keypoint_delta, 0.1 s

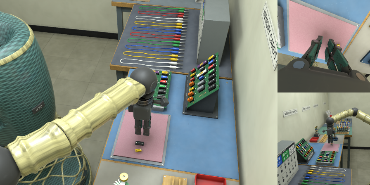R 15 841 688, 0 100 1, -16 1 -99, 20. Camera 911, 0 69 72, 100 0 0

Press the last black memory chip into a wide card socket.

R491511478499500498500500498
